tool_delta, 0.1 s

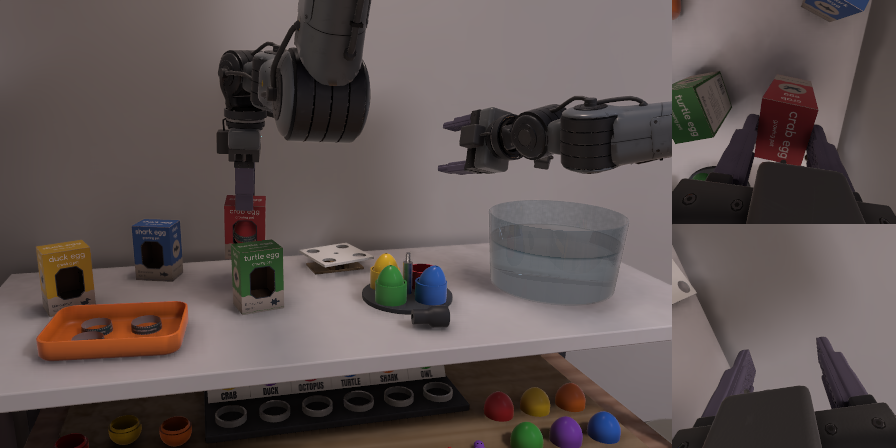R 199 139 1063, -47 22 85, 13 -94 32, 64. L -154 220 1023, -5 100 6, -8 -7 99, 50. Base. Camera 371, 0 25 97, 100 0 0

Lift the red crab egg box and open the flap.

R500500500 L483504493493504534498 B500500500
